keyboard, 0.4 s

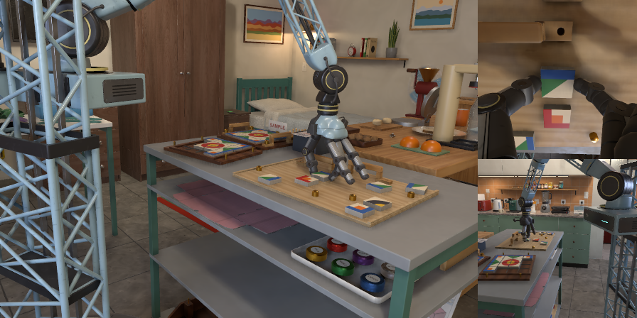R 266 340 1158, 1 100 0, 63 0 -78, 47, tips 0 -36 176, 30 125 157, 0 34 178, -30 121 161. Camera 373, 1 26 97, 100 -3 0

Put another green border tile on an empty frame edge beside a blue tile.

> r6 x17 thumb 0 5 -2 index 0 -9 7 middle 0 -11 -3 ring 0 -12 10
